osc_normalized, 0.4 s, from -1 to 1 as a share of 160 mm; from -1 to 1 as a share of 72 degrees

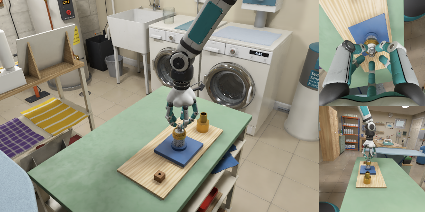R 576 45 159, 0 0 -100, -13 99 0, 38, tips 0 -28 146, 26 -9 147, 16 22 147, -16 21 147, -25 -9 147. Base. Camera 267 775 730, 40 -74 -54, -88 -47 -2

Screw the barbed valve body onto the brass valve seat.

[-0.065, -0.317, 0.059, -0.002, 0.003, 0.093, 0.09, 0.000, -0.088, 0.000, 0.087, -0.030, -0.003, 0.048, 0.069, 0.000, -0.048, 0.064, -0.001, -0.078, -0.022, -0.001, 0.000, 0.000, 0.000]
